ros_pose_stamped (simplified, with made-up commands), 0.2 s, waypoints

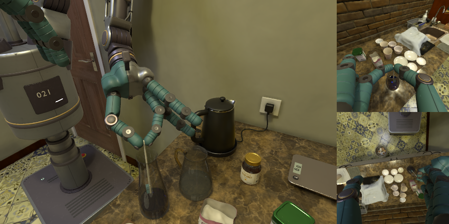R 685 -195 493, 0 0 -100, 0 100 0, 202, tips 0 -119 232, 37 117 235, 0 117 235, -37 117 235. L 808 24 267, 74 -40 -54, -48 -88 0, 0, tips 0 17 231, 37 -137 228, 0 -10 234, -37 -137 228. Camera 1155 -223 581, -61 61 -50, 73 68 -7
right_pose: {position: {x: 0.6855, y: -0.1947, z: 0.4929}, orientation: {x: 0.000, y: -1.000, z: 0.001, w: 0.000}}
right_gripper: {position: 0.2017}
right_thumb: {thumb_x: 0.0000, thumb_y: -0.1191, thumb_z: 0.2320}
right_index: {index_x: 0.0368, index_y: 0.1165, index_z: 0.2347}
right_middle: {middle_x: 0.0000, middle_y: 0.1165, middle_z: 0.2346}
right_ring: {ring_x: -0.0368, ring_y: 0.1165, ring_z: 0.2346}
left_pose: {position: {x: 0.8075, y: 0.0239, z: 0.2665}, orientation: {x: 0.852, y: -0.216, z: 0.462, w: 0.119}}
left_gripper: {position: 0.0000}
left_thumb: {thumb_x: 0.0000, thumb_y: 0.0168, thumb_z: 0.2310}
left_index: {index_x: 0.0368, index_y: -0.1368, index_z: 0.2276}
left_middle: {middle_x: 0.0000, middle_y: -0.0099, middle_z: 0.2337}
left_ring: {ring_x: -0.0368, ring_y: -0.1368, ring_z: 0.2276}

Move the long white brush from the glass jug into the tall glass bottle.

right_pose: {position: {x: 0.6853, y: -0.1949, z: 0.4930}, orientation: {x: 0.000, y: -1.000, z: 0.000, w: 0.001}}
right_thumb: {thumb_x: 0.0000, thumb_y: -0.1190, thumb_z: 0.2321}
right_index: {index_x: 0.0368, index_y: 0.1163, index_z: 0.2347}
right_middle: {middle_x: 0.0000, middle_y: 0.1163, middle_z: 0.2347}
right_ring: {ring_x: -0.0368, ring_y: 0.1163, ring_z: 0.2347}
left_pose: {position: {x: 0.8075, y: 0.0246, z: 0.2476}, orientation: {x: 0.853, y: -0.215, z: 0.460, w: 0.118}}
left_thumb: {thumb_x: 0.0000, thumb_y: 0.0088, thumb_z: 0.2280}
left_index: {index_x: 0.0369, index_y: -0.1430, index_z: 0.2229}
left_middle: {middle_x: 0.0000, middle_y: 0.0040, middle_z: 0.2277}
left_ring: {ring_x: -0.0369, ring_y: -0.1429, ring_z: 0.2229}
